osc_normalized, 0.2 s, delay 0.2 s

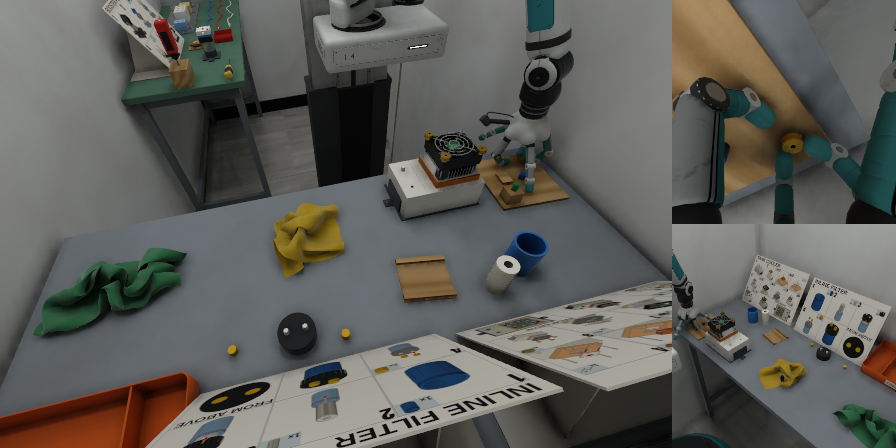R 410 354 12, 0 11 -99, -1 99 11, 36, tips 0 -26 132, 113 -36 129, 16 21 133, -15 21 132, -113 -36 129. Base. Camera 979 -234 578, -64 9 -76, 20 98 -6

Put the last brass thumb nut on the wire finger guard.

[0.006, 0.034, -0.002, -0.094, -0.007, 0.001, 0.57, 0.000, 0.011, -0.001, 0.000, 0.000, 0.000, -0.006, -0.003, 0.001, 0.006, -0.006, 0.000, 0.000, 0.000, 0.000, 0.000, 0.000, 0.000]
